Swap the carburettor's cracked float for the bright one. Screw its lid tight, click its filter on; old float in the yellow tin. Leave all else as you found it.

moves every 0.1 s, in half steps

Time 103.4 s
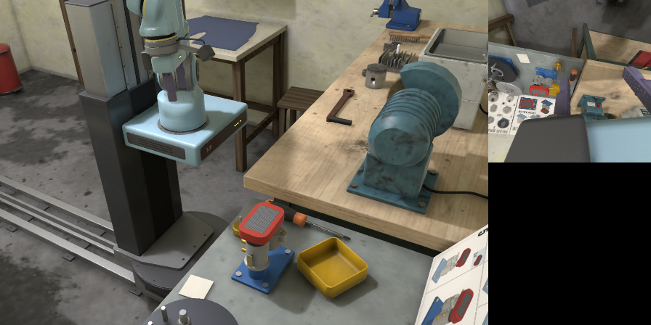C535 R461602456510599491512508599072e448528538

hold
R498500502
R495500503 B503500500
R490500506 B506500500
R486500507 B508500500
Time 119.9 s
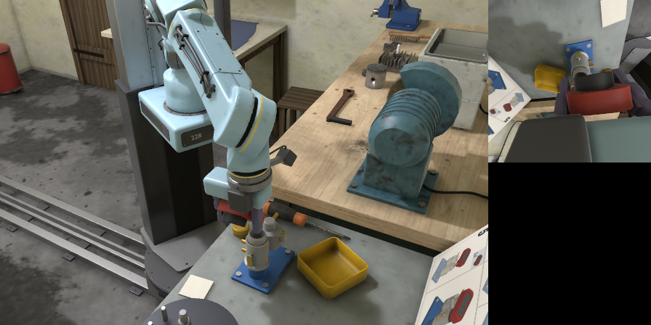C535 R502628386507600500413506549057e467555458

R549490601505500489500
R551494608507500489500
R550496612508500492500
R550500612510498492500e498456536
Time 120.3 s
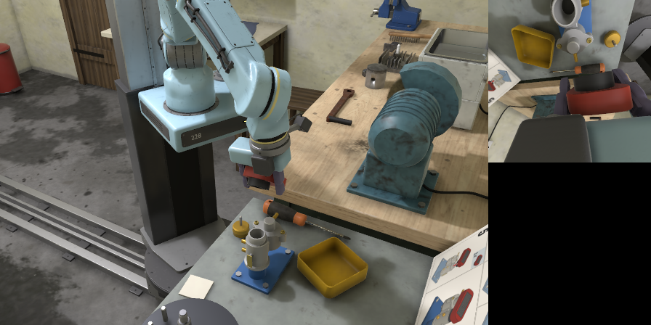C535 R515627413515599504414511549057e465540468

R553506610514498493500e499468531
R550510612516498493500e506474526
R552512612517498496500e512478521
R550516612519498496500
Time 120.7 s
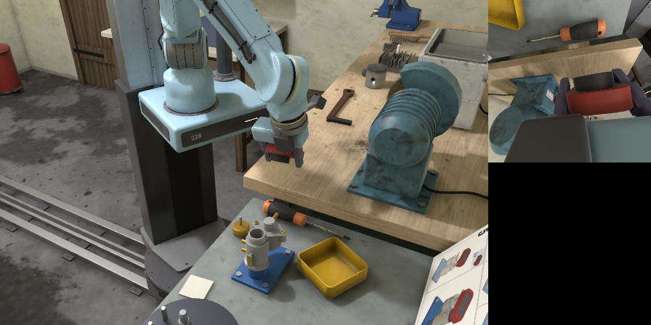C535 R526629437519597516414509549057e467533474

R551520610521498497500
R549526610523498499500
R548532605523498499500
R538544587519498498500
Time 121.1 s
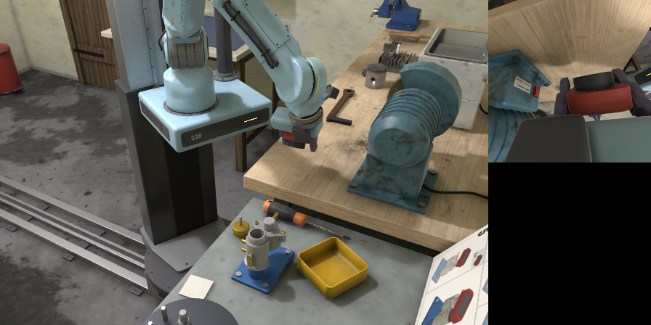C535 R536635461520593532413502549057e472533475

R526558559513498499500
R515556532508498500500
R506542512
R500522502
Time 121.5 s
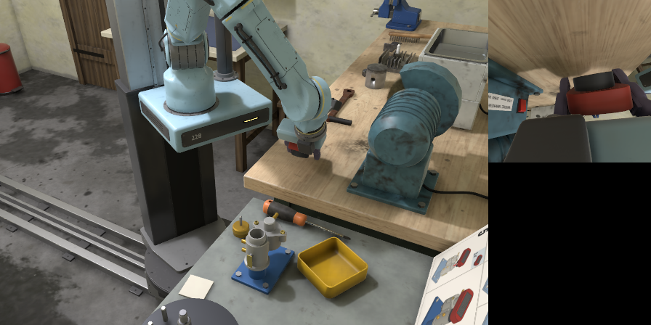C535 R539646467520591536413500549057e477539471

R498508500
R500502500
hold
hold
R500510500e498510491
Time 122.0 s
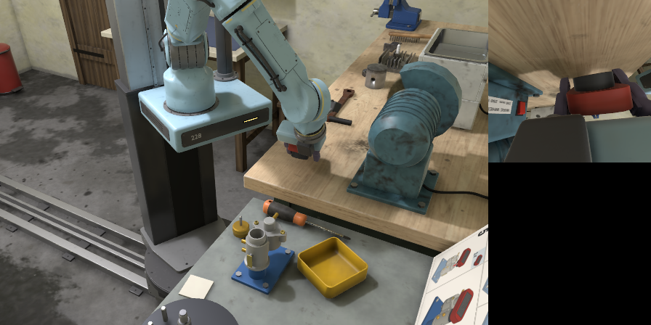C535 R539646467520591536413500549057e477540470

R500522500
R500530498
R500528500
R500522500
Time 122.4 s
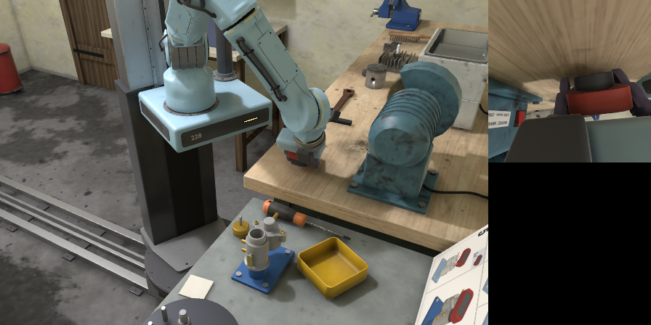C535 R539652467520591536413500549057e478544467

R500514500
hold
hold
R500504502498500502515
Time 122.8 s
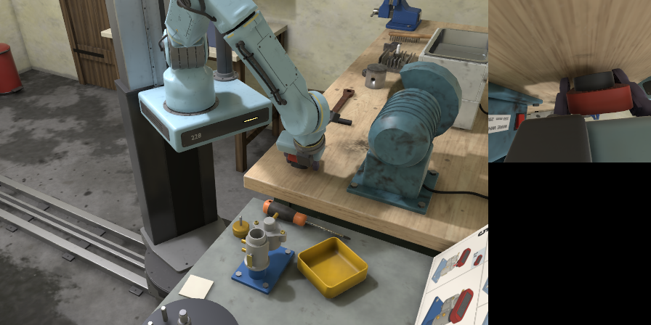C535 R539653467520591537413499549057e478545466

R500500500
R502500500
R504500499
hold
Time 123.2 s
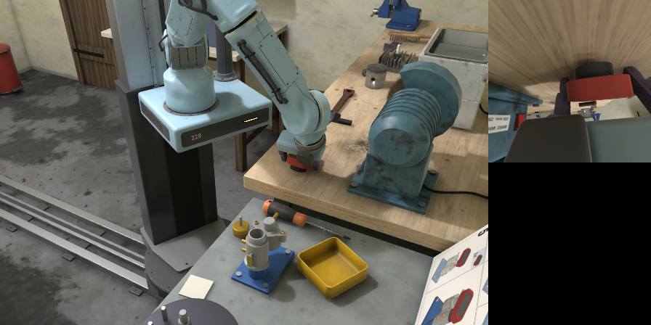C535 R539653467519591536413499549072e479545467

hold
hold
hold
hold
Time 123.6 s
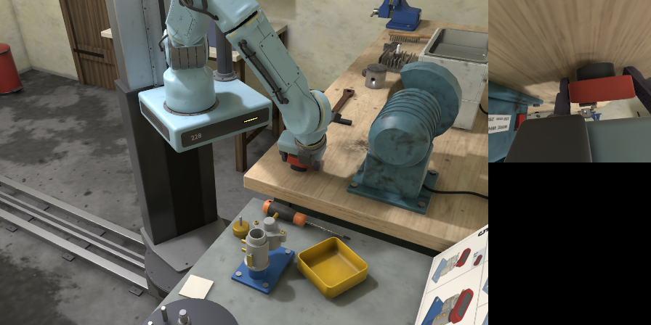C535 R539653467519591536413499549072e479545467

R500480500
R500456498500498498500
R495426497495492495500
R485410493488480491484
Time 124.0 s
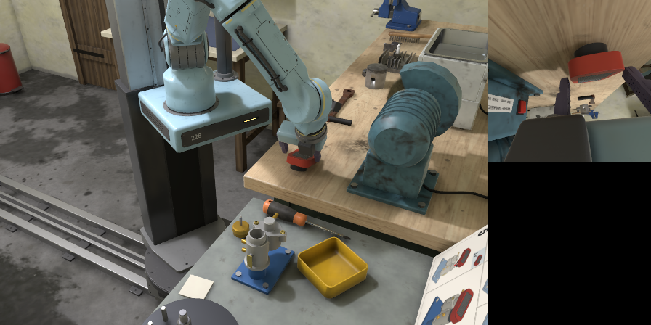C535 R539644466520591535411502546072e476539471

R463430481471452483500e446448537
R445466471454422475500e433462526
R436486465446410475500e434470522
R436490467445406481500e439472525
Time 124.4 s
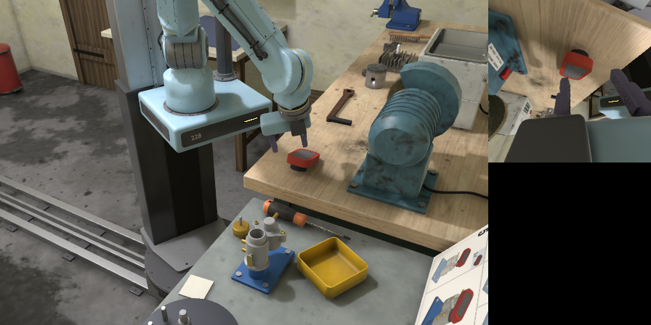C535 R528634461522596517403523493056e463529478

R438494467445408490500e449474527
R440498468446412494500
R447500473451422497500
R456500478461438501500
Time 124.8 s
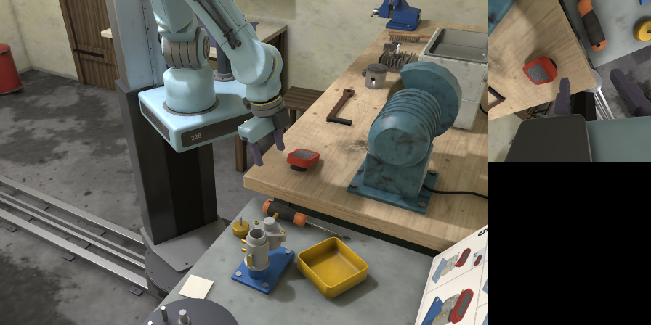C535 R515633454524597493432512428056e453524484

R471500483472460504500
R484500490483474502500
R493502496
R496502499498498502500
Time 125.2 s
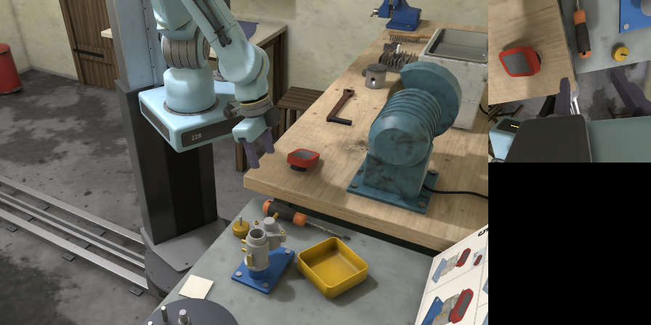C535 R511633452526596486450500414056e452522486

hold
hold
hold
R500510500e495512497
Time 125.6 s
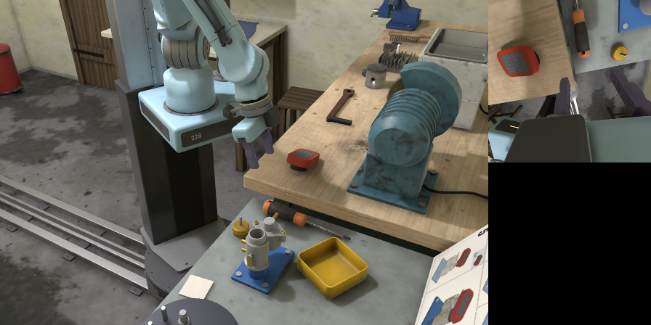C535 R511633452525596485450500414056e453522486

R500526500e495530497
R500540498e500540498
R502548500e505544497
R500550500e507544497
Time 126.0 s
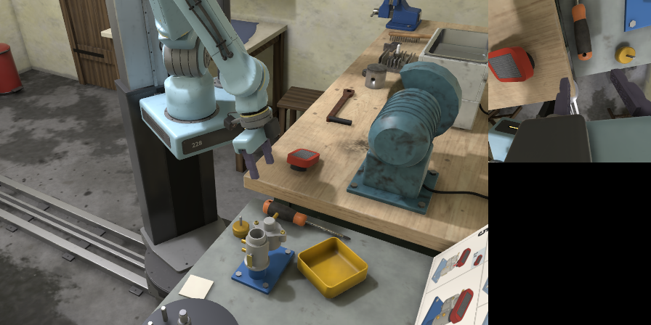C535 R511640452525596485450500414056e453530486

R500544500e502542500
R500530500e492538506
Re490520506
hold
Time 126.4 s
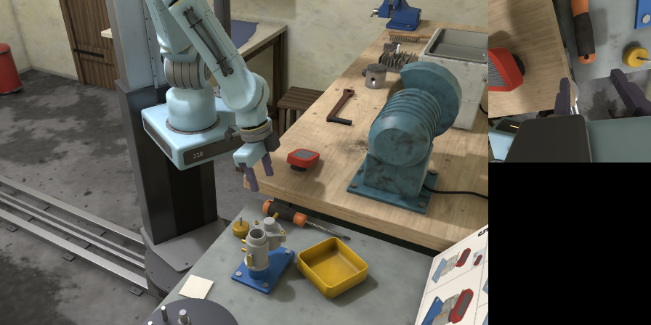C535 R511648452525596485449500414056e452538486

hold
hold
R500502500
R500502498500500500494
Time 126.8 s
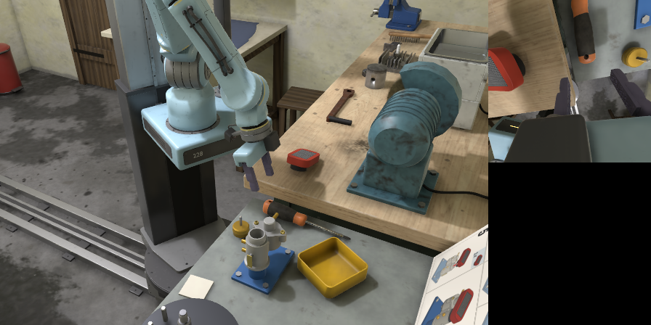C535 R511648452525596485449500414056e452537486

R509508490502498500500
R517518477503498503500
R524538466503498505500
R528554465503498505500
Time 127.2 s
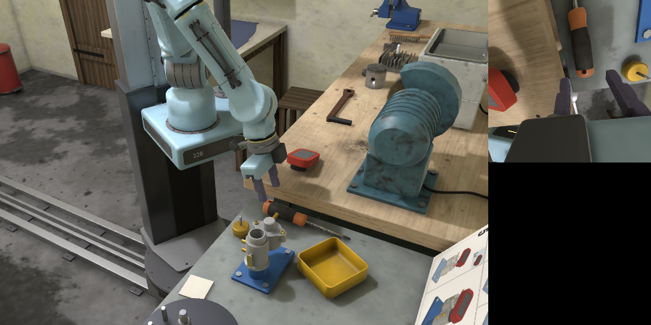C535 R515654446523597487451500413050e455542480

R524558477
R515554487
R508538492
R502524490
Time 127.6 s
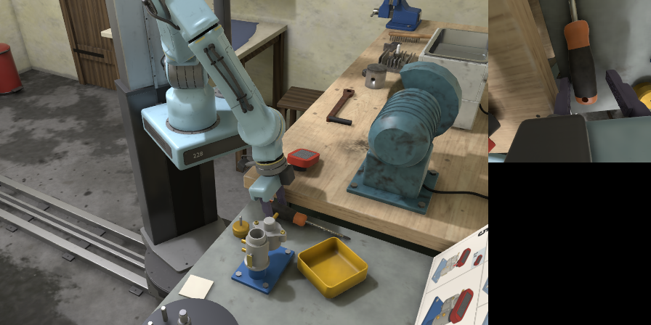C535 R518664443522597488451501413050e462550472

R499510496
hold
R500500500
R500500500500500500460
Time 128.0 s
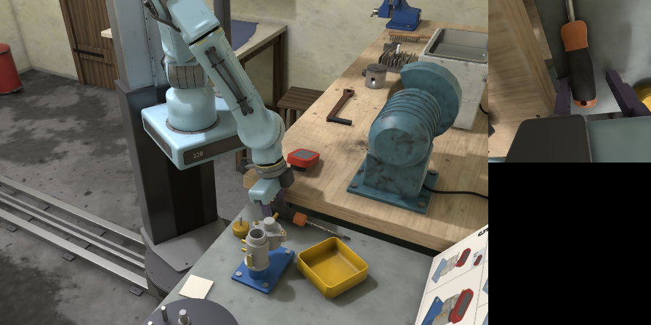C535 R518665443522597488451500413050e463551472

R500500500500500500460
R500500500500500500460
R500500500500500500465
hold
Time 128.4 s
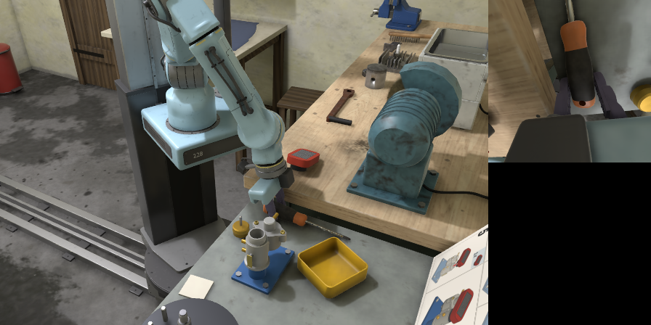C535 R518665443522597488451500413033e463551472

hold
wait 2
R500480500
R502454500502500500500
R503428497515508499500
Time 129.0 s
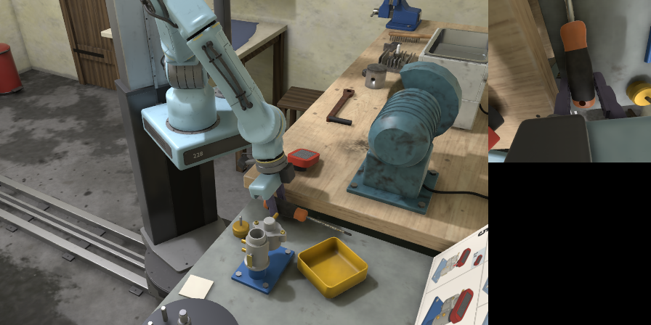C535 R518660443522597489451501413033e460549473

R508412494527518498500
R512408491539524501500e463502500
R518416492551530503500e497506493
R523422489557534503500e512516484
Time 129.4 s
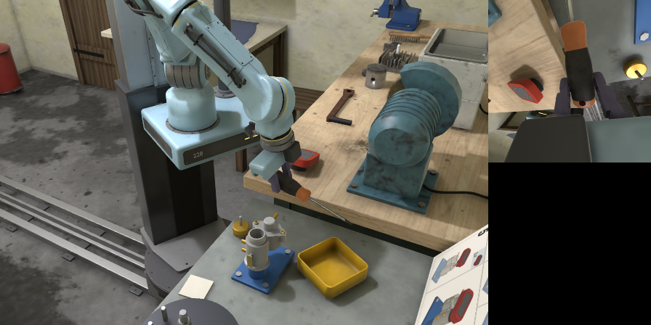C535 R521641441520597512436523427033e453548474

R523424487556534505500e518528475
R523424487560536507500e524536468
R525428481561540510500e529542463
R526432475565544513500e532552458
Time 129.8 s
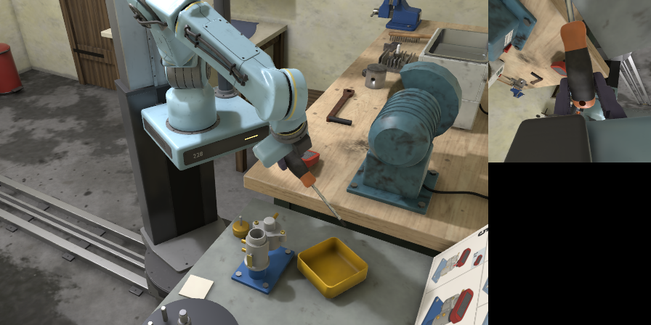C535 R525626439523588543420542457033e458555468

R529438470567548513500e535562455
R534446459575554515500e536580449
R536460449580558516500e534592448
R538484439581560512500e526600450
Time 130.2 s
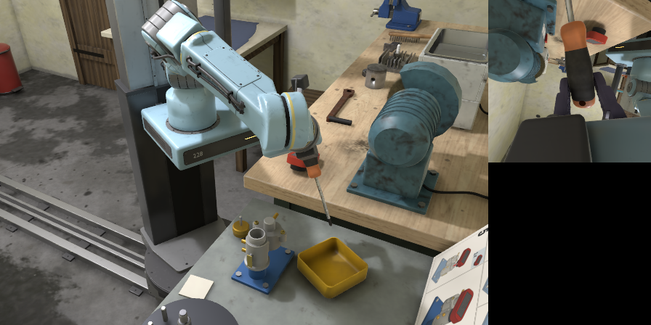C535 R533612429540555573410537522033e465571457

R535508436577556505500
R529534437572550500500
R525552442566544499500
R517560461550532497500
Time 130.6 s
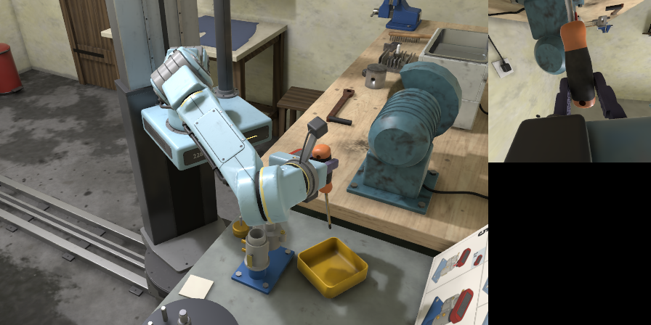C535 R540617416567516573426510566033e468591449

R507558479533520497500
R502542490519508498500
R501526496506502499500
R502514500
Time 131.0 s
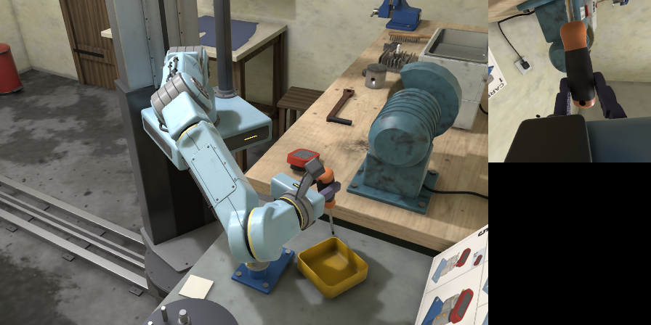C535 R540625413573502568432500573033e467600447

hold
hold
R502514500497500505500
R495514495489500514500
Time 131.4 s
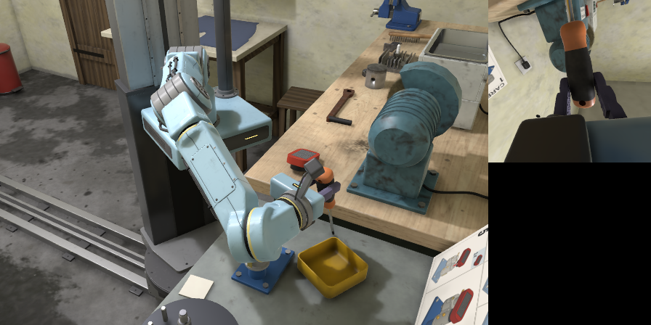C535 R540625413573502568432500573033e467600447

R486514489479500522500
R485516486473500527500
R485516484473500527500
R485516484473500527500
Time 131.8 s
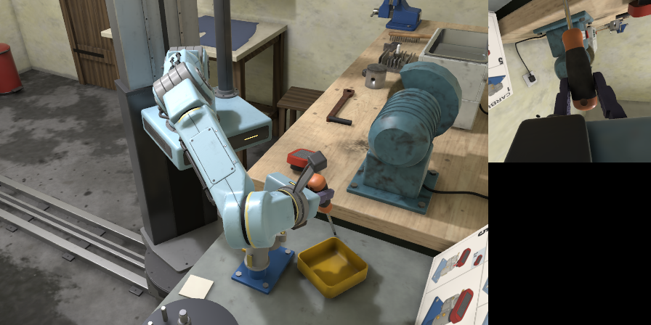C535 R537627410571525566432499573033e468595448

R485514484474500525500
R485514486476500525500
R485516486478500526500
R485518484477500528500
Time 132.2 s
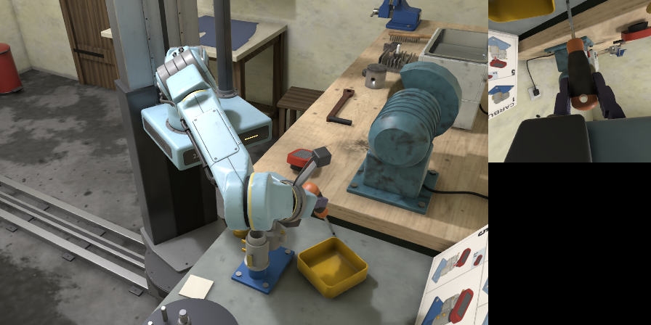C535 R533630407564550558432500573031e470589450

R483518484475500529500
R485518486475500529500
R485516486475500527500
R485518484476500525500
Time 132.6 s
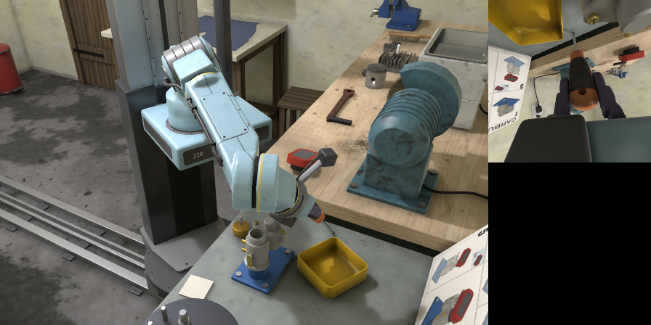C535 R530634404552571548432500573032e473583453

R487516485476500525500
R494510492484500517500
hold
hold
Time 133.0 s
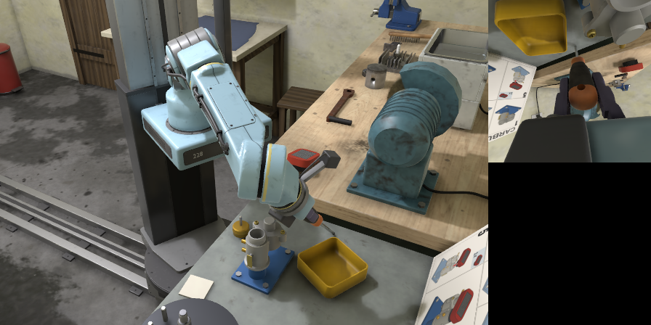C535 R528636402545579542432500573031e474579455

hold
R500484500499504504500
R500462500500508508500
R500426502505516513500
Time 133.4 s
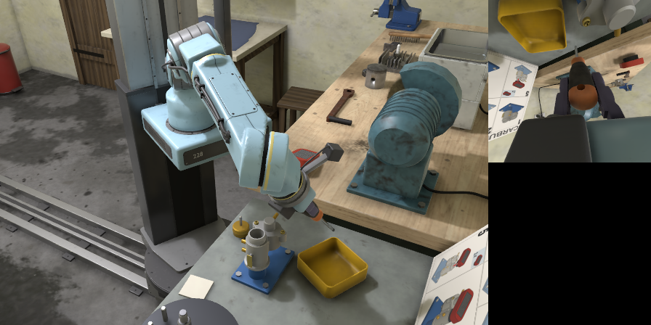C535 R528630402543581540436497577031e475577456

R496404499508528520500
R490394500507544532500
R484396500508560545500
R477410501507574551500
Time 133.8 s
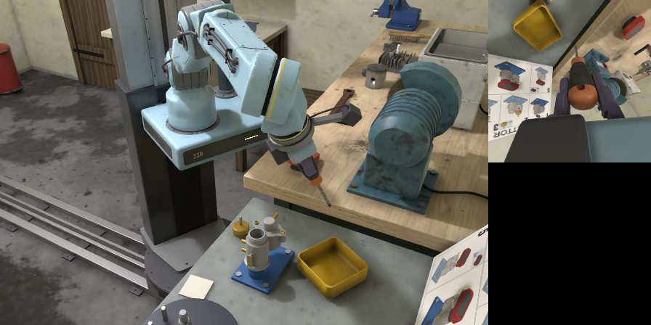C535 R525607402533590530473479594031e480568462

R473430500505584550500
R471448502503592548500
R473462502503596542500e515460534
R473476502500596535500
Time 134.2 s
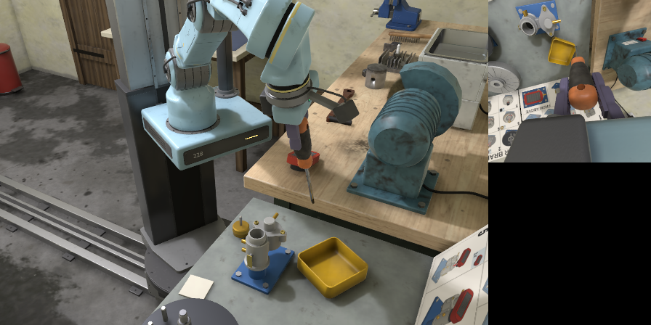C535 R519597402516598515547479586031e485558470

R473488502499594531500
R477498503500596527500
R479504503499592522500
R479504503498582518500
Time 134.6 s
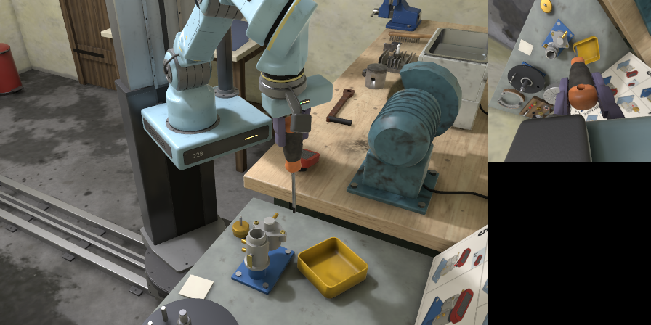C535 R514596403505600508591492541031e489553476

R483504502497568514500
R489504502496548509500
R492502500497532505500
R496500501500516502500
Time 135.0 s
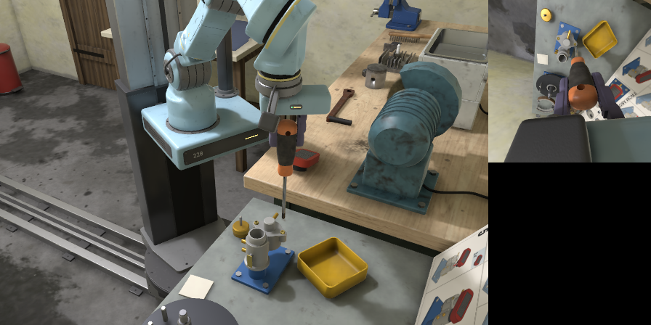C535 R511597403500600505600500501031e492551479

R498500500
hold
hold
R500514498
R501528496
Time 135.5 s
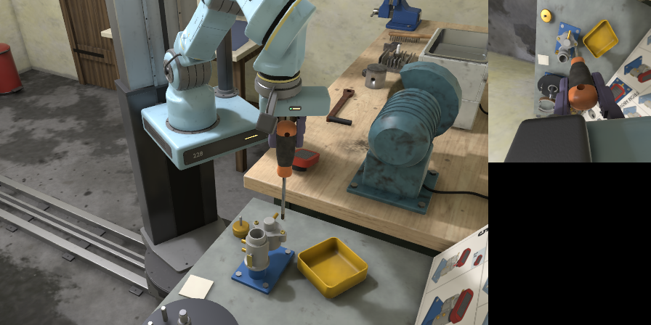C535 R511598403500600505600500500031e492552479

R501532496
R500528498
R500522500
R502514500
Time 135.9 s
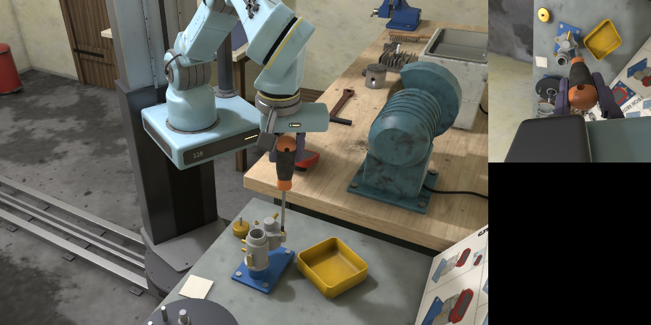C535 R512604402500600505600500500031e493552479

R500508502
R500508500
hold
hold
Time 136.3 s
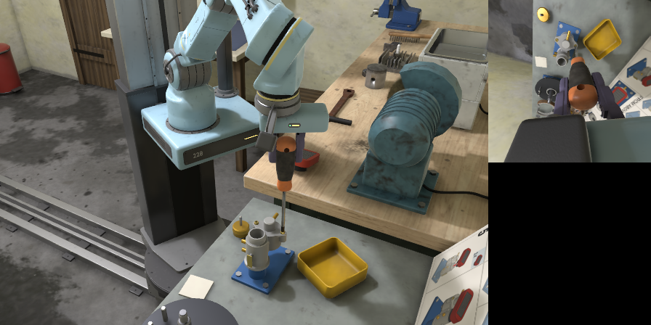C535 R511604402500600505600500500031e493552479

R501508494502456500500
R503508488502410500500
R505510485502394500500
R509508488500392500500
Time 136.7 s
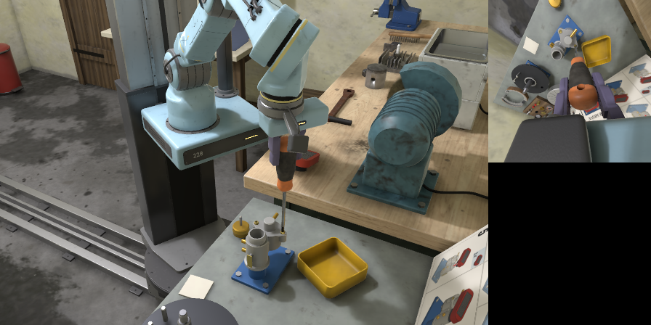C535 R512604400497600504586500551031e491554476

R511510488500388500500
R512510491502390500500e486508489
R514508493502390500500e484504490
R515508497500388500500
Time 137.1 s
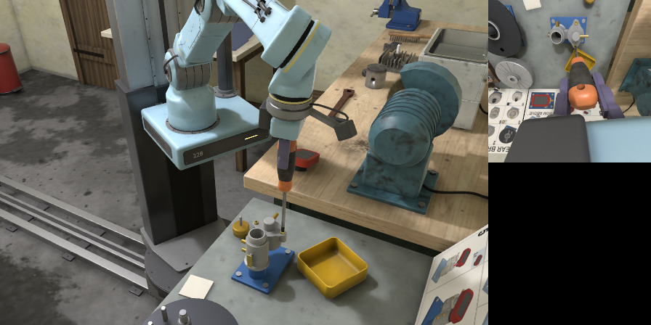C535 R515605399495600501519500598031e488555474

R516506502500384500500
R516506504502382500500
R513508505502382500500
R512506511502384500500
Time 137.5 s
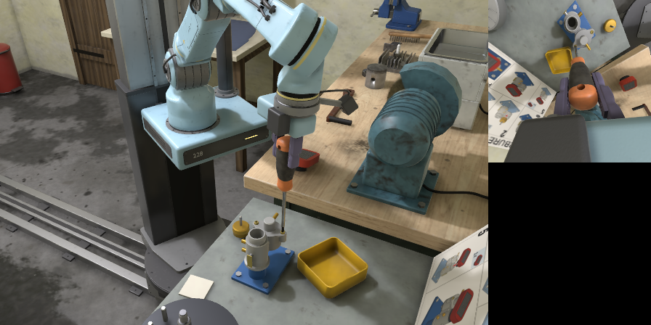C535 R518605399496600496436501577031e486553475

R509506512502386500500
R507506514502386500500
R503506515502388500500
R499506514502390500500e466490498
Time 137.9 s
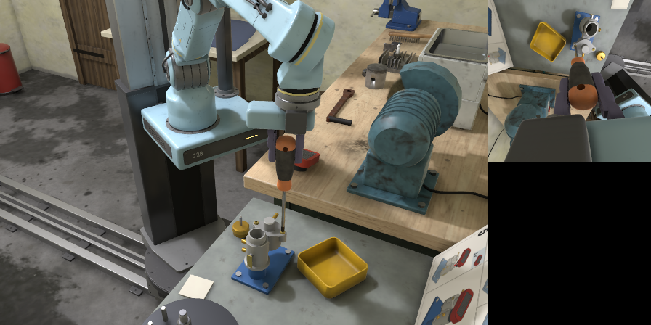C535 R519605402500600494400500502031e480549477

R497506514502396500500e464494496
R493506513502398500500
R491506512500396500500
R490506510502396502500
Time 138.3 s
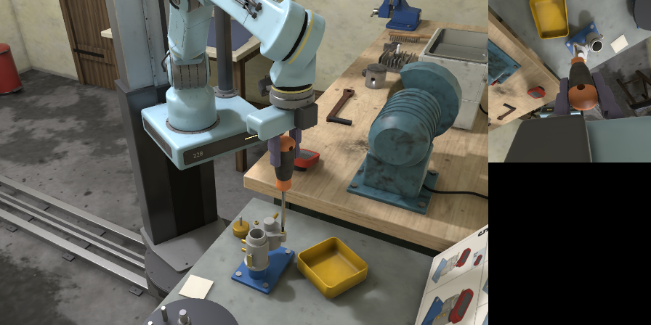C535 R518605405504600496427500431031e473547476

R488506506502398502500
R487506503502400500500
R484506500500402500500
R487502501500420500500
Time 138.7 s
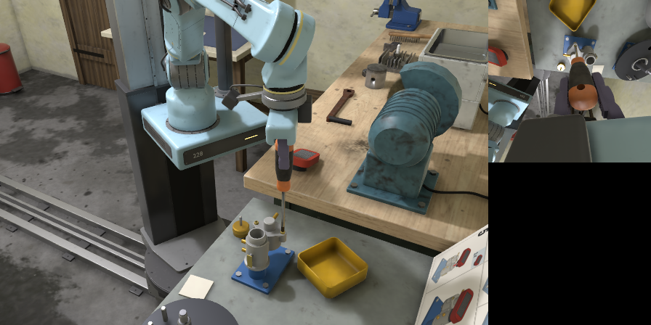C535 R516605406506600500495500400031e468548474

R494492501
R502486500500508500500
R508486500500554502500e509498504
R513494497500586502500
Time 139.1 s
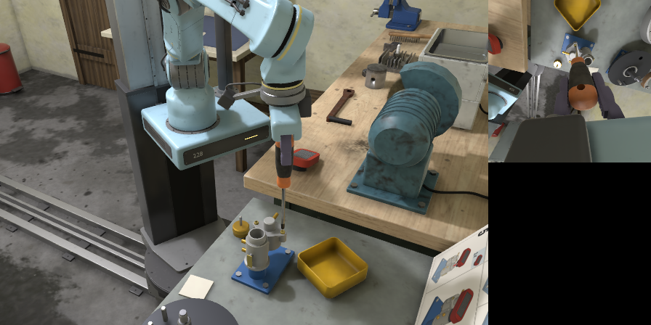C535 R516603406505600499493500400031e469548475

R512500494500598500500
R512500494500598500500
R510500492500598500500
R509500490500598500500
